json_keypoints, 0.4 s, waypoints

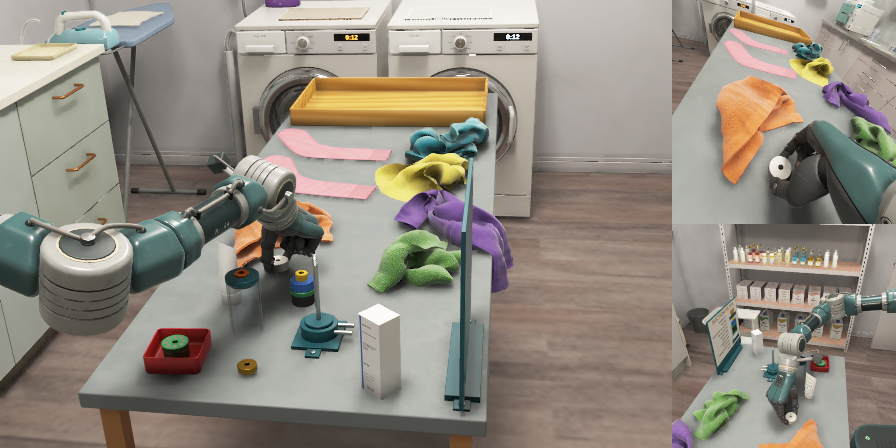R 543 111 17, -27 20 -94, 62 79 -1, 14, tips 15 26 124, 15 68 125, 7 44 65, -10 41 58, -21 40 53. Base. Camera 654 -1123 629, -1 91 -41, 100 -1 -5
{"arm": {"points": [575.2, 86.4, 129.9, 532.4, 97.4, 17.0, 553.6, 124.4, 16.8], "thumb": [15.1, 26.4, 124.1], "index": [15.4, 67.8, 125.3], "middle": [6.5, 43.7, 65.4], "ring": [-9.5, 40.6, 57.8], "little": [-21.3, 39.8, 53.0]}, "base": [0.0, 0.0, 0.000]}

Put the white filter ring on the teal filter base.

{"arm": {"points": [575.3, 86.6, 187.1, 536.9, 103.3, 74.1, 549.3, 119.1, 74.1], "thumb": [16.9, 42.8, 119.9], "index": [17.5, 51.5, 120.9], "middle": [6.6, 44.7, 62.7], "ring": [-10.5, 41.7, 56.5], "little": [-21.3, 40.8, 51.8]}}
